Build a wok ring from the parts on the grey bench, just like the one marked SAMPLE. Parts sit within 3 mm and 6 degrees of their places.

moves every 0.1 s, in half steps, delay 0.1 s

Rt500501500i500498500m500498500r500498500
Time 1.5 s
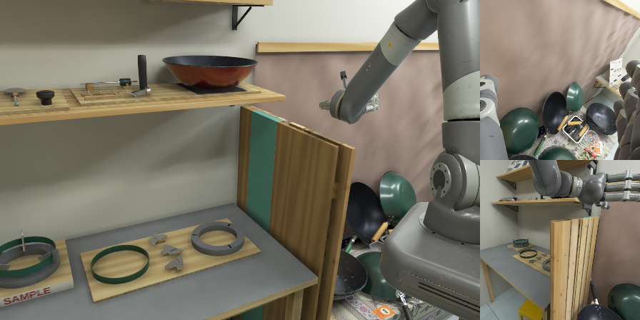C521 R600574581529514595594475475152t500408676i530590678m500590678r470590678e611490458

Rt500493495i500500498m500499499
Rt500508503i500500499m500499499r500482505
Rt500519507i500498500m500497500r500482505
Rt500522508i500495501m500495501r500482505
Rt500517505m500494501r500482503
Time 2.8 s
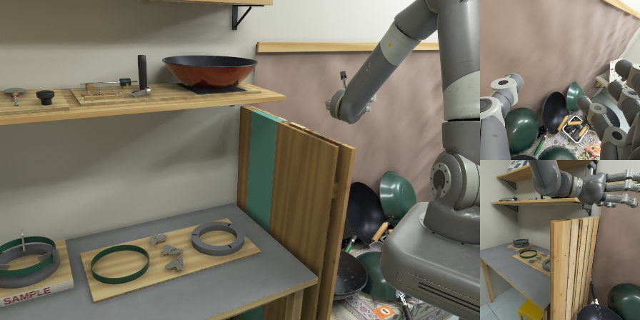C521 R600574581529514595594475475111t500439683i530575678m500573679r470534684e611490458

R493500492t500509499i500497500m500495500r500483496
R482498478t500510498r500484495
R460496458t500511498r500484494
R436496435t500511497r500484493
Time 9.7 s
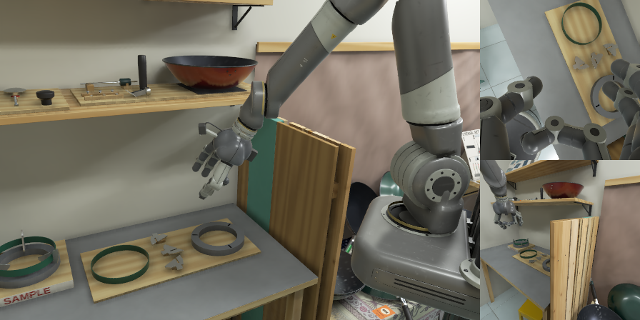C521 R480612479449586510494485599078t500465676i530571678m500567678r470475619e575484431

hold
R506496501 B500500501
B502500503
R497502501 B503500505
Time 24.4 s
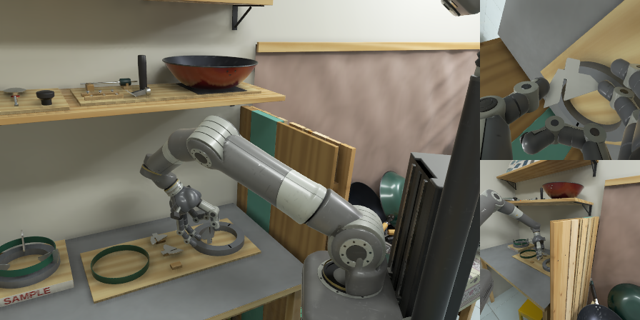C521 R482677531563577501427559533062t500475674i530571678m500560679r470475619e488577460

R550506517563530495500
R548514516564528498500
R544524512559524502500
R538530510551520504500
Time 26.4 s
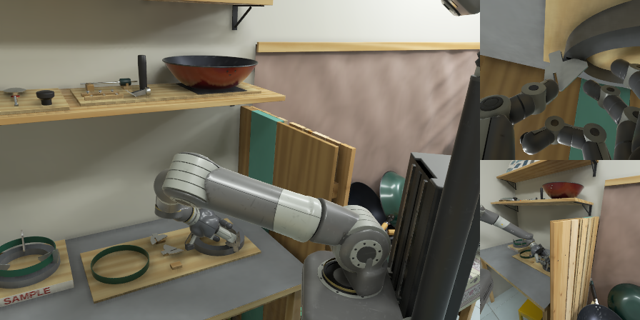C521 R499688537568563537442515580030t500486670i530571678m500540678r470475619e477589433

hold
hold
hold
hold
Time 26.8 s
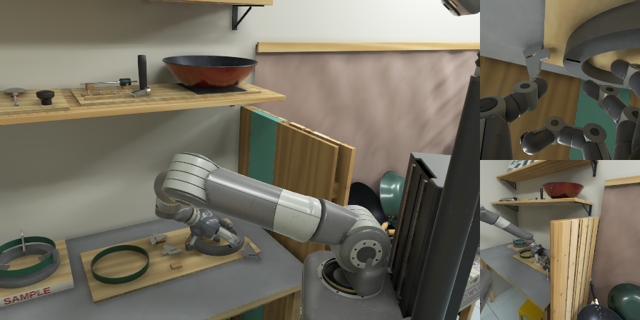C521 R499689537568563537442515580044t500472676i530571678m500539678r470475619e477589433

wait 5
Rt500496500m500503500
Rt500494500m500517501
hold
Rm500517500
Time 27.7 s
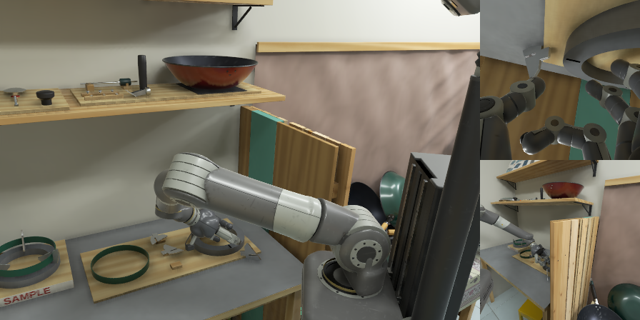C521 R499689537568563537442515580052t500469676i530571678m500544679r470475619e477589433

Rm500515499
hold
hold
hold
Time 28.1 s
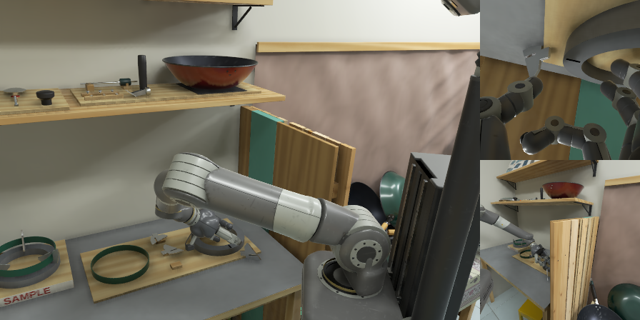C521 R499689537568563537442515580076t500466676i530571678m500565679r470475619e477589433

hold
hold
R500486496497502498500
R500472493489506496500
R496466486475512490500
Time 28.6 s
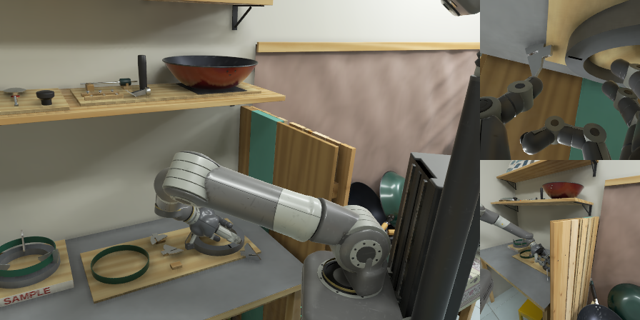C521 R499686536569563535443517581077t500466676i530571678m500566679r470475619e478588434

R493464480463516488500
R489468480457518491500
R486474480453522494500
R482482483450522499500
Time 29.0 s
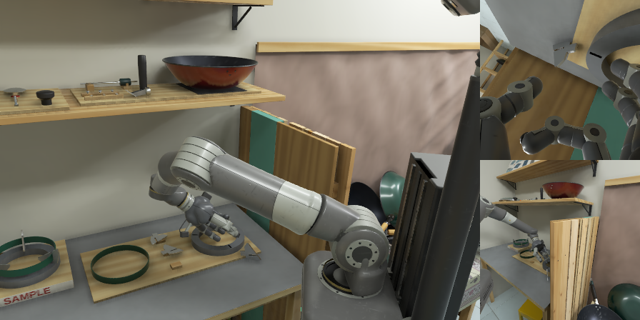C521 R497679531576564509454543578078t500465676i530571678m500567679r470475619e480584446

R479486488450522506500
R480488491452522511500
R479492492452522516500
R476496493455524522500
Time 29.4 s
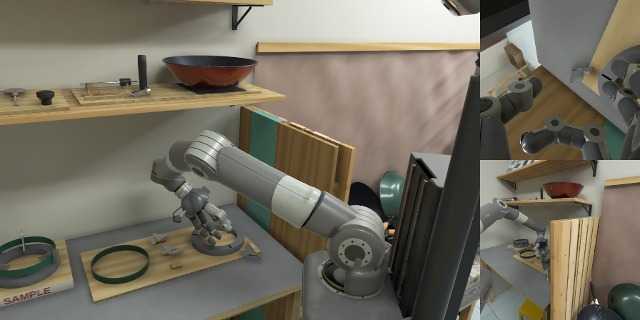C521 R492676527571565473462568563078t500465676i530571678m500567679r470475619e485587466

R474498497459524527500
R473500498461522531500
R470502499466522536500
R468504503472522541500
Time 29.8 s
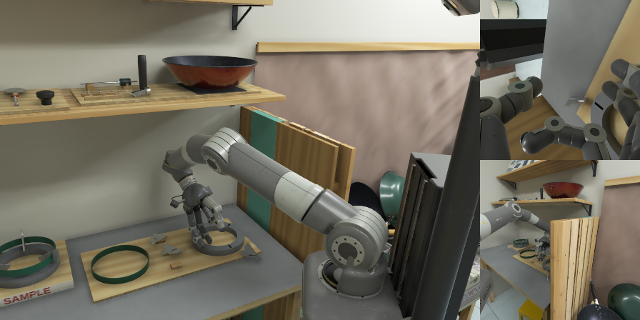C521 R486675526551565443455576547078t500465676i530571678m500567679r470475619e494590484

R467506504475522543500
R464508507480522546500
R460510509486522548500e525496524
R460512509493522549500
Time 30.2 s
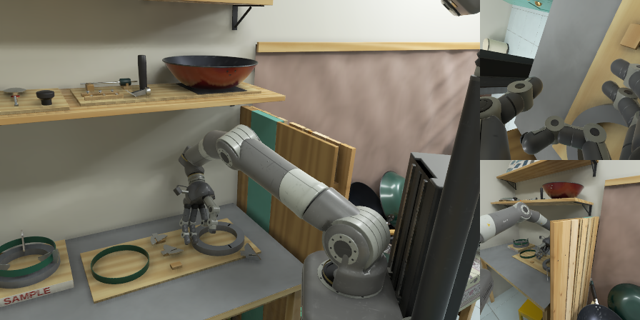C521 R477677527519565427438566543078t500465676i530571678m500567679r470475619e503591496

R459516511499520550500
R457518514506520550500
R452522516510522547500
R448526518516522544500
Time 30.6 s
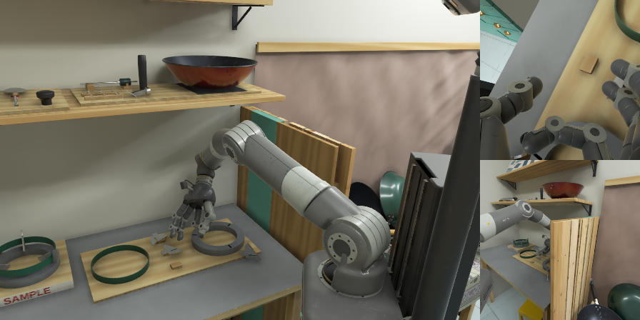C521 R467680529484565426425541552078t500465676i530571678m500567679r470475619e507589498

R450530522522522543500
R452532523523520536500e492488486
R456536521522518529500
R468536516517512519500
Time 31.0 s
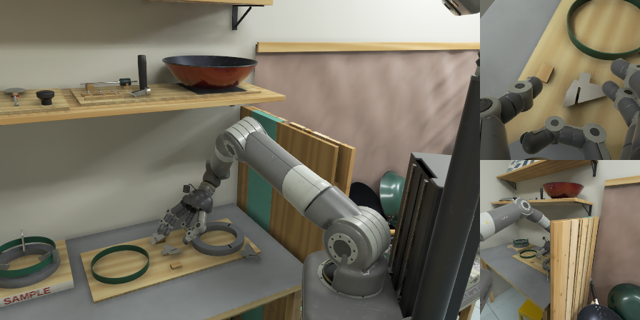C521 R456686533458566438425513565078t500465676i530571678m500567679r470475619e507586497

R483526509511506509500
R494516503507504504500
hold
hold
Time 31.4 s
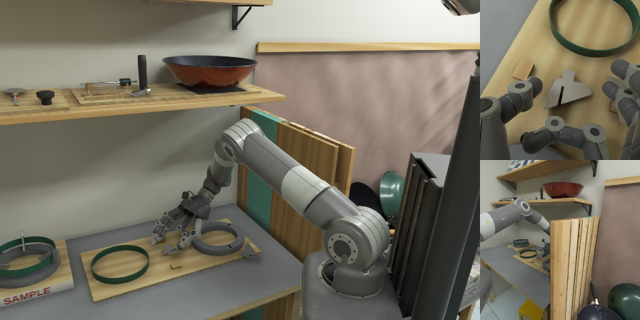C521 R451692536448566446428500570078t500465676i530571678m500567679r470475619e506587496

hold
hold
hold
R500510500
R498522499
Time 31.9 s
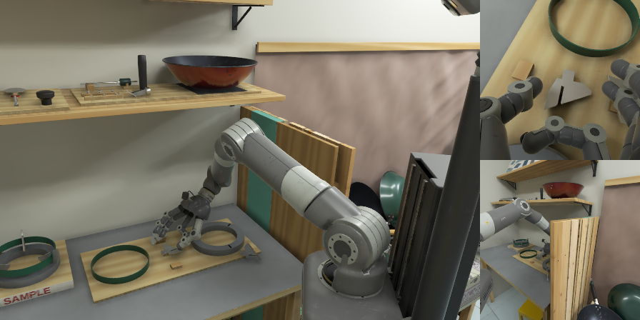C521 R451692536448567447428500570078t500465676i530571678m500567679r470475619e506586496

R498528499
R500530500
R502526501
R500520500500500500500
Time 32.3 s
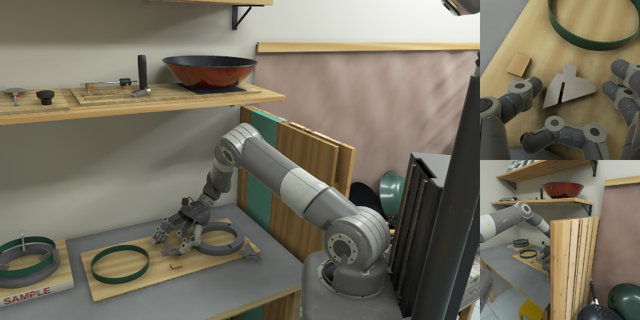C521 R451698536448566446428500570078t500465676i530571678m500567679r470475619e505590497

R500512500
R500506500
hold
hold
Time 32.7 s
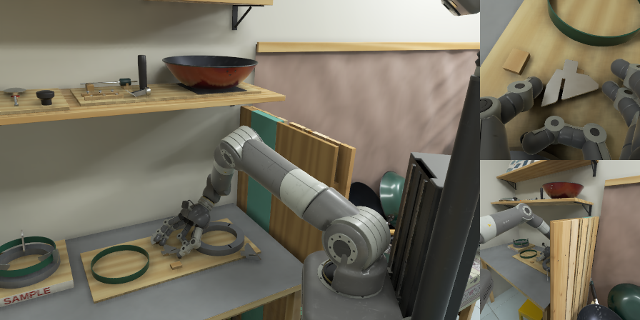C521 R451701536448566446428500570078t500465676i530571678m500567679r470475619e505593498

hold
Rt500504500m500487500
Rt500511500
Rt500516500m500488500
Rt500516500m500490499
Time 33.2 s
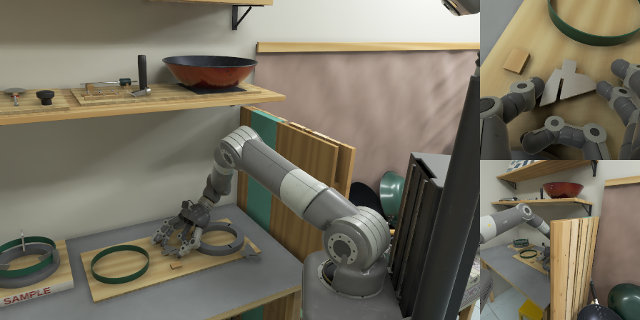C521 R451701536448566446428500570065t500469676i530571678m500558679r470475619e505593498

Rt500516498m500486499
hold
Rt500510495
Rt500506494
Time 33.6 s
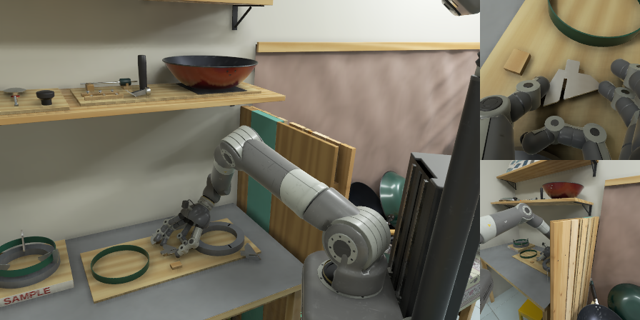C521 R451700536448566446428501570063t500475678i530571678m500561678r470475619e505593498

Rt500500495
Rt500498495
hold
hold
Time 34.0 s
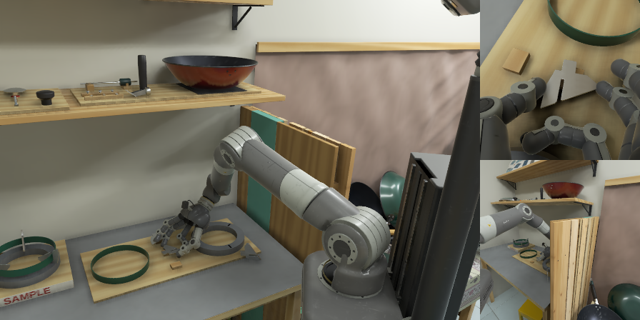C521 R451701536448566446428500570064t500469674i530571678m500557678r470475619e505593498

Rt500504504
Rt500506505
Rt500507504
Rt500508501
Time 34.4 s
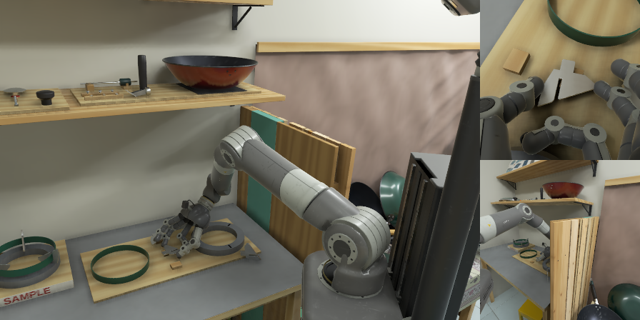C521 R451700536448566446428500570064t500467677i530571678m500555678r470475619e505593498

hold
Rt500493501m500506500
Rt500486500m500512500
Rt500481499m500514499
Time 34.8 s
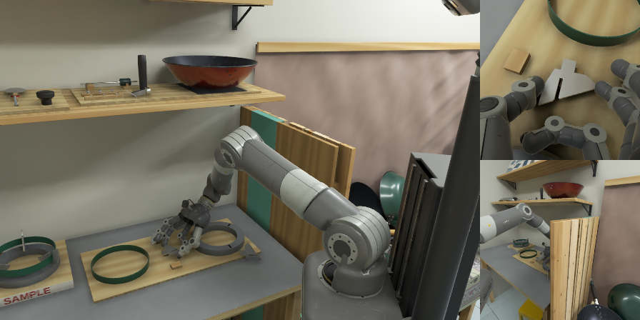C521 R451700536448566446428501570067t500466679i530571678m500557678r470475619e505593498

Rt500483498m500507500
Rt500485497m500498500
Rt500494498m500494501
Rt500504499m500494500
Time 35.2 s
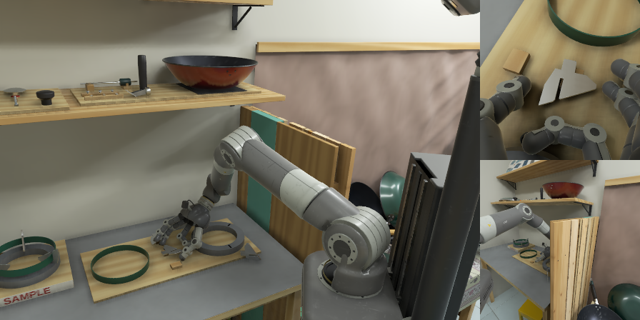C521 R451701536448566446428501570093t500448677i530571678m500565678r470475619e505593498

Rt500508500
R500500500t500507500
hold
hold
